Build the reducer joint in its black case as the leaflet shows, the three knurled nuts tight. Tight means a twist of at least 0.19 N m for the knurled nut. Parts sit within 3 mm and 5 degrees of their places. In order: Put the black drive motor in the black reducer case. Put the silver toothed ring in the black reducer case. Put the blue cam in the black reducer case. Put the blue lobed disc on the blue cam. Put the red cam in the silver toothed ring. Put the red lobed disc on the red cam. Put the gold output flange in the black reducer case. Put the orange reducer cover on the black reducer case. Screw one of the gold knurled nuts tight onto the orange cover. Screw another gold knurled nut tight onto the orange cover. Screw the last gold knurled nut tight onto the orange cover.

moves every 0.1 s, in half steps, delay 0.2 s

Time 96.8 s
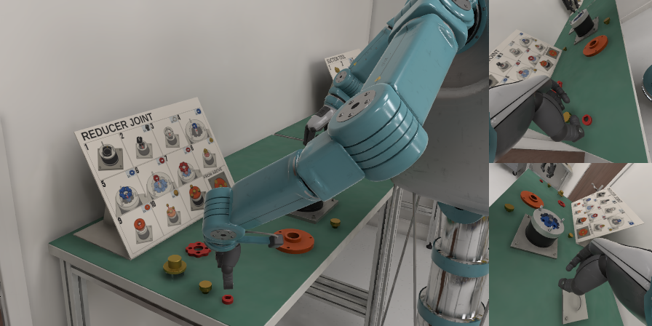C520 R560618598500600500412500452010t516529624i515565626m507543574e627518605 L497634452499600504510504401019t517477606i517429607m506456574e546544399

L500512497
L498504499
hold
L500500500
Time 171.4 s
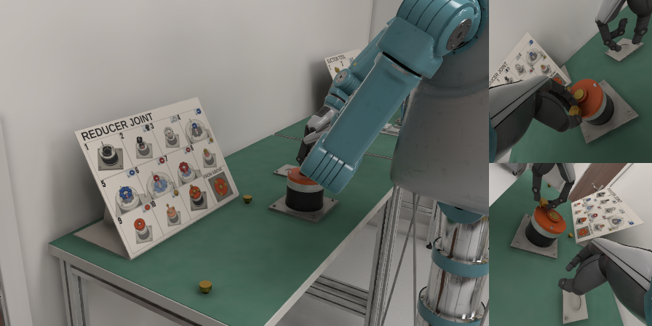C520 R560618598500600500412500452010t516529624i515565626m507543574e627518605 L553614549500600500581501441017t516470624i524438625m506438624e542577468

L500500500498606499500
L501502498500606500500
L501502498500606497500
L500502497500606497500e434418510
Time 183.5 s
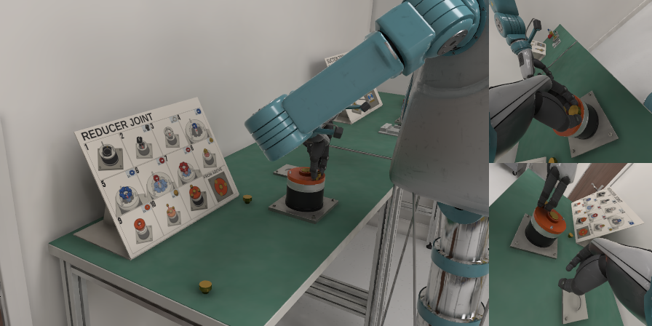C520 R560618598500600500412500452010t516529624i515565626m507543574e627518605 L552614549499600500444499417017t515469624i524438625m507437625e517555464

L500500500500604500500
L500500500498604499500
L500500500500604500500
L500498500500606500500
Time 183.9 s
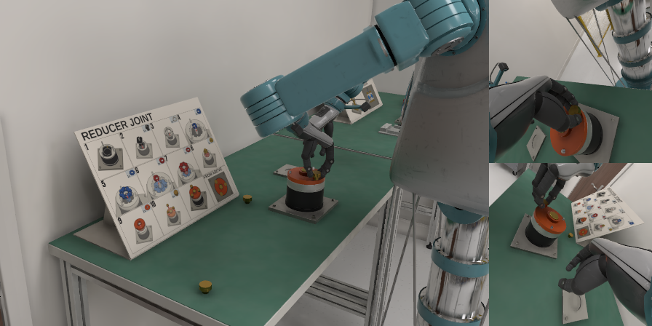C520 R560618598500600500412500452010t516529624i515565626m507543574e627518605 L552614549500600500403500478017t515469624i524438625m507437625e519552481

L501498498499606502500
L501498498499604502500
L501498498499604502500e541474573
L501498498500600500500t501488497i499506498m500505498
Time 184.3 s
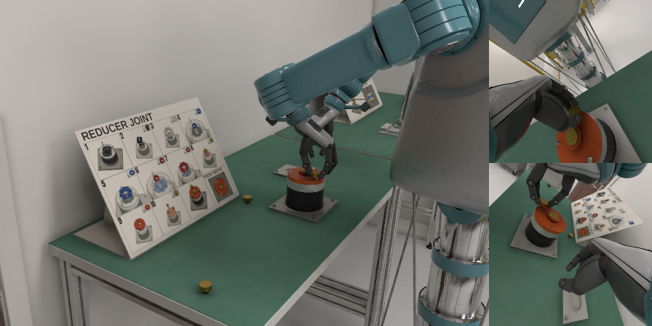C520 R560618598500600500412500452010t516529624i515565626m507543574e627518605 L552614549500600500414500552017t515469624i524438625m507438625e527549500

L500498500500582500500t500496499i500502499m500502499
L498498499500560503500t500500499i500499500m500499500
L498500499500534503500t500501500i500498500m500498500
Lt500501500i500498500m500498500
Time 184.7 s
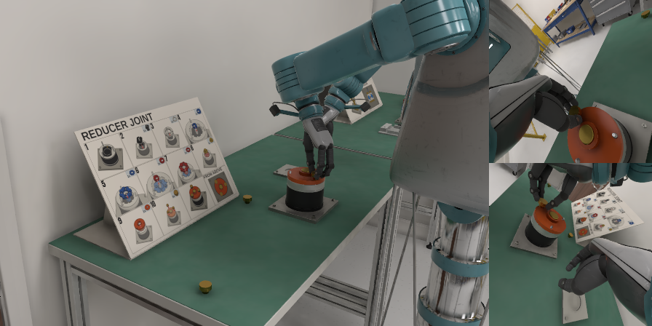C520 R560618598500600500412500452010t516529624i515565626m507543574e627518605 L553614549501600500463500593018t515471624i524438625m507437625e534545509

L500500500t500501500i500498500m500498500
Li500498500m500498500
L500500500500496500500
L500500500500478500500
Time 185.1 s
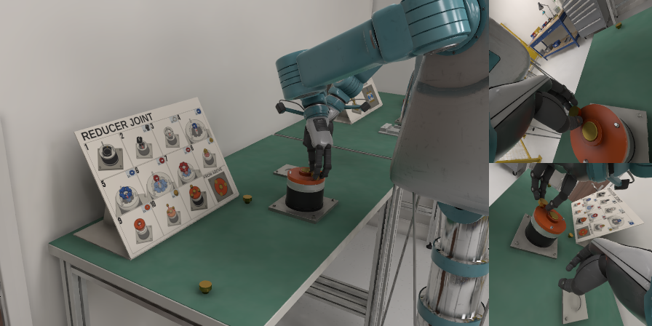C520 R560618598500600500412500452010t516529624i515565626m507543574e627518605 L552614549500600500473500596023t515473624i524435625m507435625e534545510

L500500500500456500500i500499500
L500500500500430500500i500499500m500499500
L500502500501408498500e463514449
L498502499503398500500
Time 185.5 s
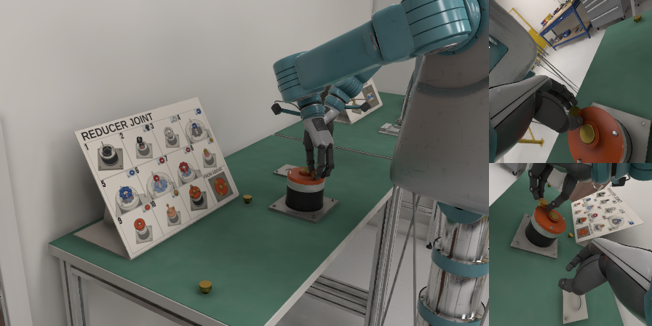C520 R560618598500600500412500452010t516529624i515565626m507543574e627518605 L553614549500600500438500578025t515473624i524433625m507433625e532547506

L500500497500396500500t500501500
L501500498500396500500
L500500500501396498500e463516407
L500500500503396500500
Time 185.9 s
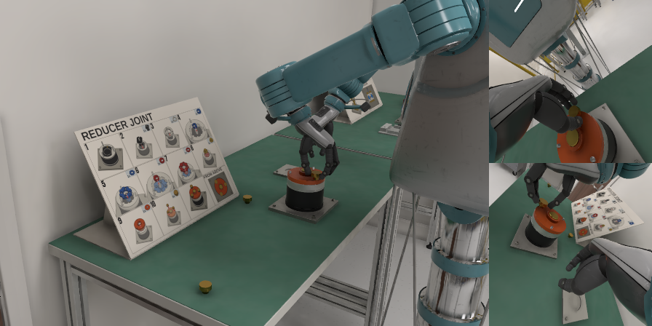C520 R560618598500600500412500452010t516529624i515565626m507543574e627518605 L552614549499600500401499514025t515474624i524433625m507433625e523551491

L500500500501396498500
L501500498501396498500
L501500498503396500500
L503498500503398500500e506522429
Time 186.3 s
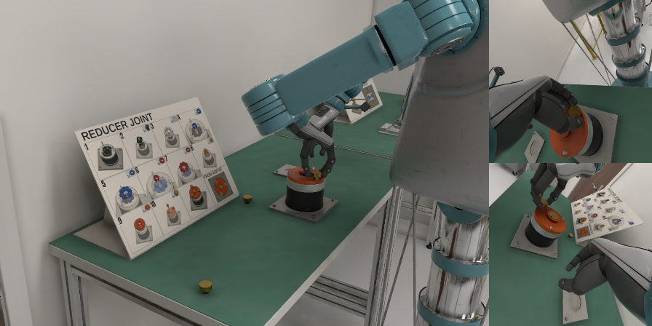C520 R560618598500600500412500452010t516529624i515565626m507543574e627518605 L552614549499600499414499450026t515474624i524433625m507433625e517554471

L504498501503400500500e527542438
L502500501502400501500
L502500501502398501500
L502500501502396501500
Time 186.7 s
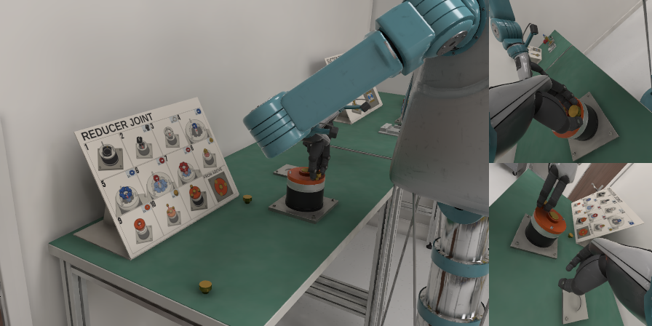C520 R560618598500600500412500452010t516529624i515565626m507543574e627518605 L552614549500600499479499402026t515474624i524433625m507433625e521561458

L500500503502394501500
L499498502500394503500
L500498500500396503500
L502500501500396503500
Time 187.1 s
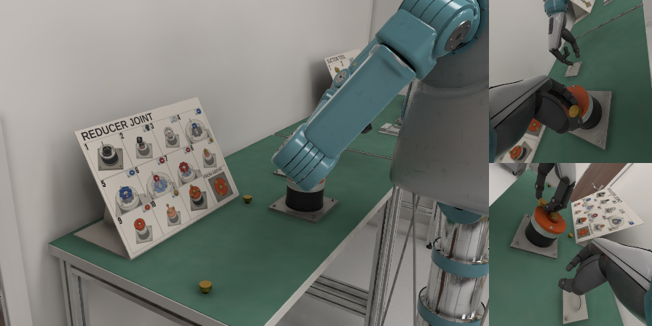C520 R560618598500600500412500452010t516529624i515565626m507543574e627518605 L552614549501600500552499415026t515474624i524433625m507433625e537575459

L503500500499398502500t500499500i500502500m500501500
L503500500499414502500t500496500i500504500m500504500
L503500500499436502500i500504500
L503500500498464503500t500501500i500504500m500504500e527502531
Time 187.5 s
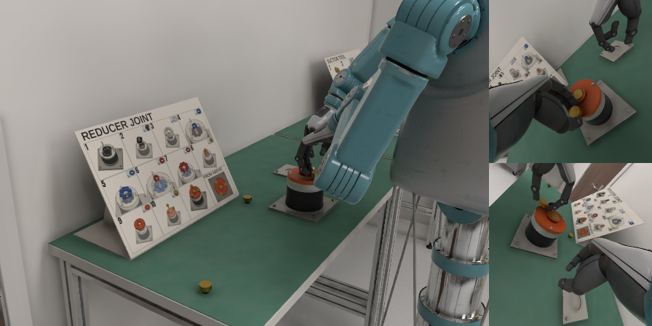C520 R560618598500600500412500452010t516529624i515565626m507543574e627518605 L552614549501600501592499460023t515473624i524435625m507434625e556583470

Lt501498500i499501500m499500500
L500500500499518502500t501491498i499503499m500503499
L500500500500542500500t501487497i499505498m500504498
L498500499500570500500t501489497i499505498
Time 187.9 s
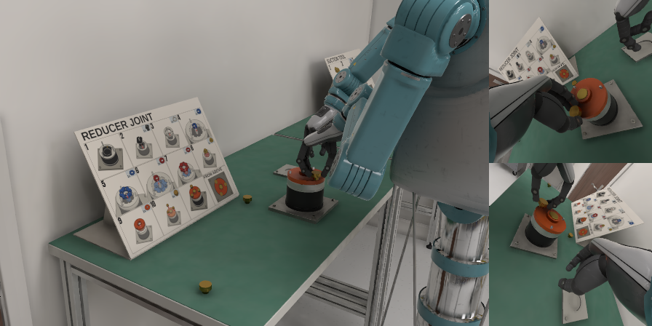C520 R560618598500600500412500452010t516529624i515565626m507543574e627518605 L552614549500600500596500471019t515471624i524437625m506437625e558584472

L499500502500592500500t501488497i499506498m500505498
L499500502500602500500t501487496i499507498e405458440
L500500500500604500500t501485496m499506498
L500500500498606499500t501485495
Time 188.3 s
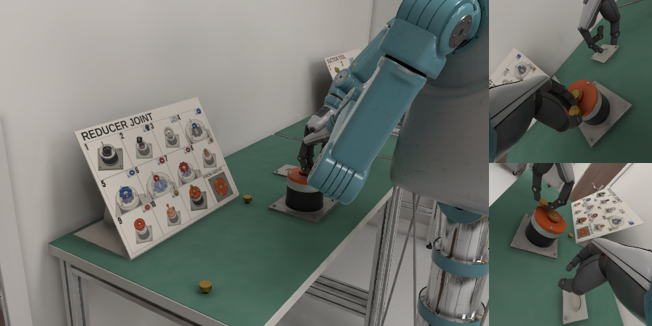C520 R560618598500600500412500452010t516529624i515565626m507543574e627518605 L552614549499600500562500422018t516470624i524438625m507438624e544579461

L500500500500606497500t501483495i498509498m500507498
L500500500500606497500
L500500500500604497500
L500500500500602497500
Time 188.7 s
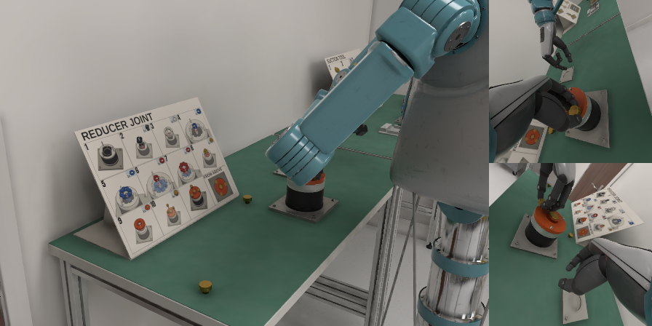C520 R560618598500600500412500452010t516529624i515565626m507543574e627518605 L553614549499600499491499400017t515469624i524438625m506438625e526565457

L498500499501600498500
L498500499501602498500
L500500500498604499500
L500500500498606499500
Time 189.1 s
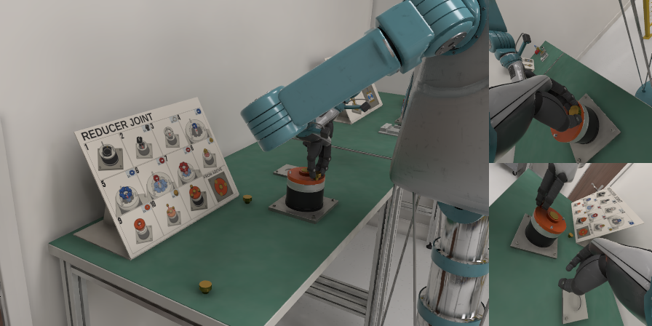C520 R560618598500600500412500452010t516529624i515565626m507543574e627518605 L552614549499600500426500432017t515469624i524437626m507437625e517554466

L500500500500606500500
L500500500500604500500
L500500500499604502500
L500500500499604502500
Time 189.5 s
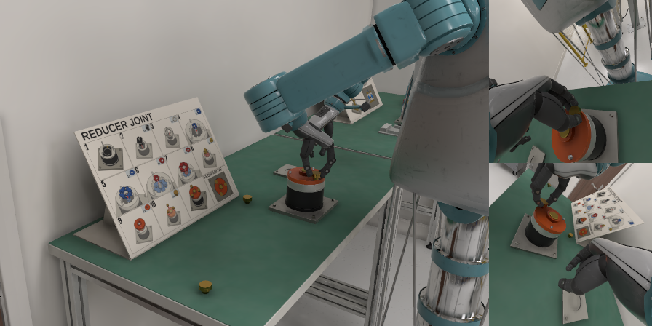C520 R560618598500600500412500452010t516529624i515565626m507543574e627518605 L552614549500600501400500503017t515469624i524438626m507437625e521552485

L501500498499604502500
L501500498500604500500
L500500500500604500500t500486496i499508497
L500498500499588502500t500494499i500503499m500503499e530478548
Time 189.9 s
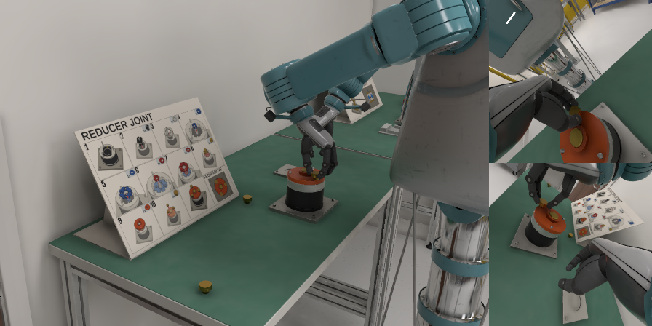C520 R560618598500600500412500452010t516529624i515565626m507543574e627518605 L552614549500600500429500571017t515470624i524438626m506438625e529548502

L500498500500564503500t501500500i500499500m500499500
L500500500502536501500t500501500i500498500
L498500499500514500500i500498500m500498500
L498500499t500502500i500498500m500497500
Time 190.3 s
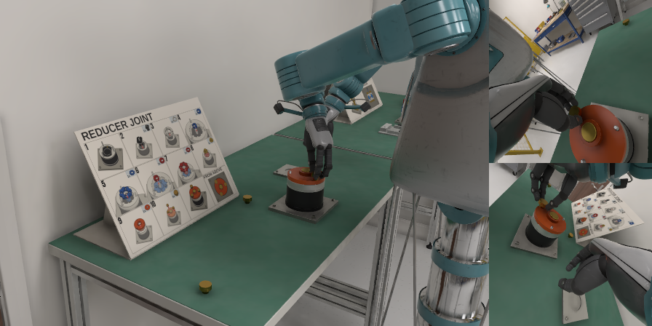C520 R560618598500600500412500452010t516529624i515565626m507543574e627518605 L553614549500600500471500596020t515472625i524436626m506437625e534545510

Li500498500m500497500
Lt500502499
L500500500500484500500
L500500500500460500500
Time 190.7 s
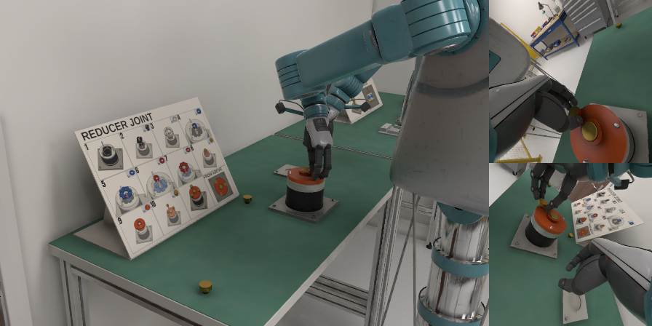C520 R560618598500600500412500452010t516529624i515565626m507543574e627518605 L552614549500600500472500596024t515473624i524434625m506433625e534545510

L500500500500432500500
L500502500500412500500
L500502500500400500500t500499501i500498500e459516437
L501500498501396498500
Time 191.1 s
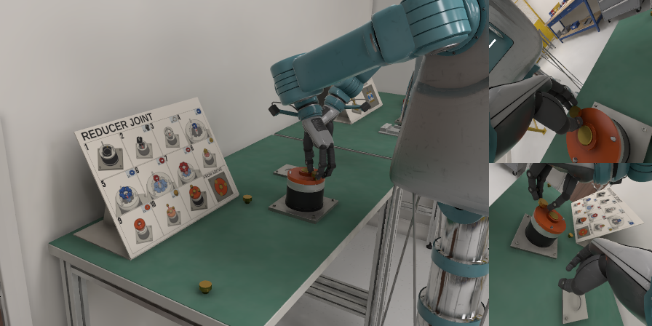C520 R560618598500600500412500452010t516529624i515565626m507543574e627518605 L552614549499600500427500568026t515474624i524434625m506433625e530548504

L500498500501396498500i500499500
L500500500500396500500
L500500500500396500500
L501500498503396500500e473510403
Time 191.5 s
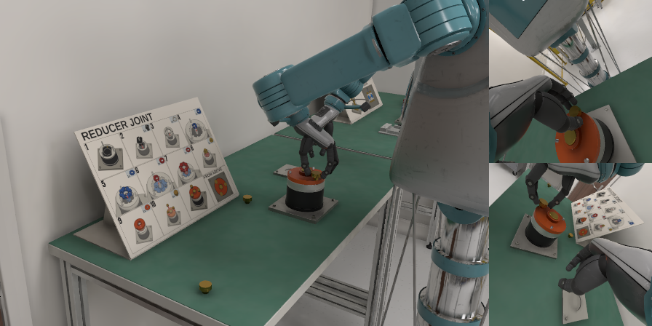C520 R560618598500600500412500452010t516529624i515565626m507543574e627518605 L552614549499600499400499499026t515473624i524432625m506433625e521552487

L501500498503396500500
L501500498503398500500
L503500500503400500500e503520426
L503500500503400500500e525542434
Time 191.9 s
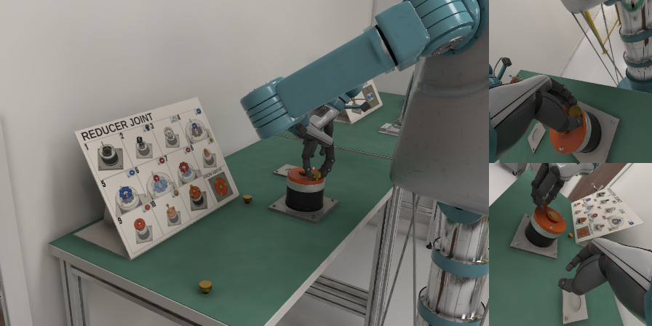C520 R560618598500600500412500452010t516529624i515565626m507543574e627518605 L552614549499600499422499437026t515473624i524433625m506433625e517554468

L502500501503398500500
L502500501502398501500
L502498501502396501500
L499500502502396501500
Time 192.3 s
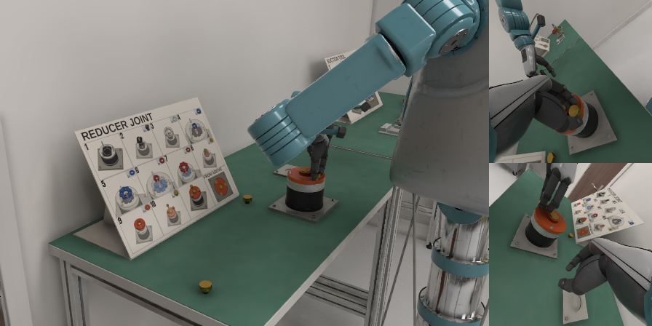C520 R560618598500600500412500452010t516529624i515565626m507543574e627518605 L553614549500600499484499401025t515473624i524433625m506433625e524564457

L499500502502394501500
L502500501500394503500
L502498501499394502500
L502498501499396502500t500499500i500501500m500501500
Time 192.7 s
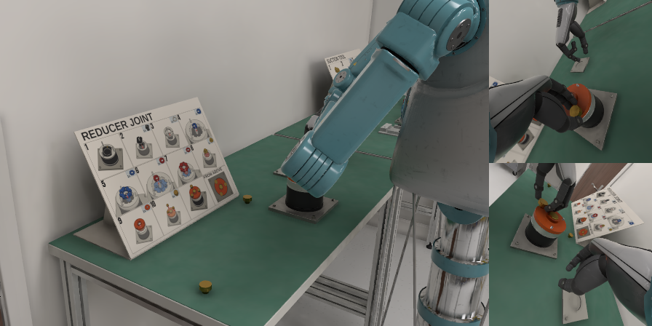C520 R560618598500600500412500452010t516529624i515565626m507543574e627518605 L552614549501600501557500418025t515473624i524433625m506433625e542578460

L503500500498410503500t500495500i500505500m500505500
L503500500498432503500t500499500
L503500500499460502500t500499500i500502500m500502500
L502500501499484502500t502493498i499501499m500501499
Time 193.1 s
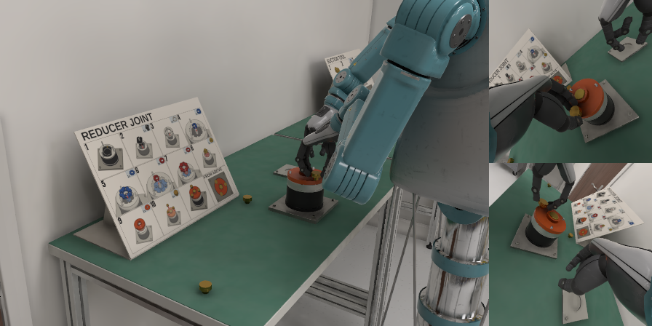C520 R560618598500600500412500452010t516529624i515565626m507543574e627518605 L552614549500600501595500469021t514472625i524437625m506437625e559584471

L500500500499512502500t502485496i499504498m500504498e485496494
L500500500499536502500t503481494i499507498m499507497
L500500500500564500500t502484495i499506498m499506497
L499500502500588500500t501484495i499507498m500506497
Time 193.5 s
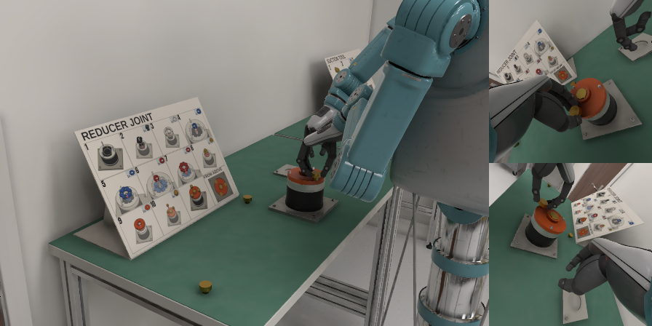C520 R560618598500600500412500452010t516529624i515565626m507543574e627518605 L553614549499600500593500464018t515470624i524437625m506437625e558584471

L499500502500602500500t501484495i499508498e406460439
L499498502500606500500
L499498502498606499500i499507498
L500500500500606497500
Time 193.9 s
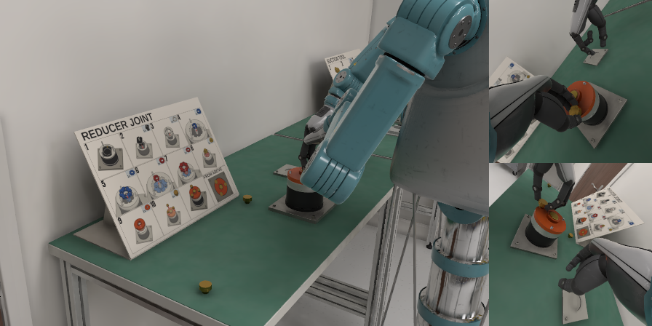C520 R560618598500600500412500452010t516529624i515565626m507543574e627518605 L552614549499600500541500409017t515470624i524437625m506438624e540577459

L500500500500606497500
L500500500501606498500
L500500500501606498500
L500500500500604497500
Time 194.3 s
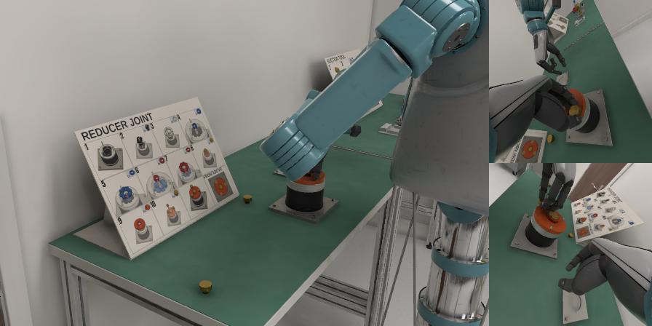C520 R560618598500600500412500452010t516529624i515565626m507543574e627518605 L552614549499600500476499403017t515469624i524437625m507437624e523563457

L500500500498604499500
L500500500500606500500
L501498498501606498500
L501498498498606499500
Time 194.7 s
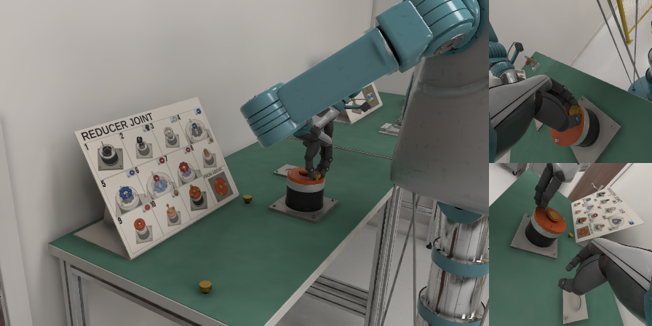C520 R560618598500600500412500452010t516529624i515565626m507543574e627518605 L552614549499600500416499446017t515469624i524437625m507437624e518554470

L503500500500604500500
L503498500500604500500
L501498498499604502500
L501498498499606502500
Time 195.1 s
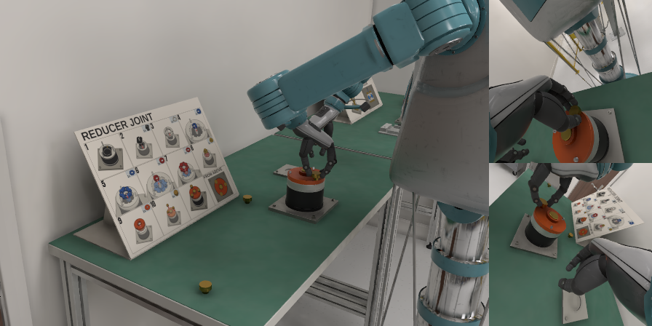C520 R560618598500600500412500452010t516529624i515565626m507543574e627518605 L552614549500600500404500529018t514469624i524437625m506437624e522552489

L501498498499606502500
L500498497499604502500
L500498497500588503500e528478547
L501500498500568503500t498484495
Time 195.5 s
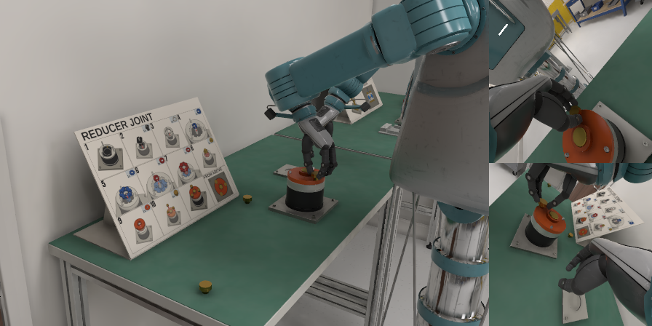C520 R560618598500600500412500452010t516529624i515565626m507543574e627518605 L552614549501600500442501582017t517470624i524438625m506438624e531548505

L498498499500542503500
L498498499500518500500
Lt495483495m500504499
hold
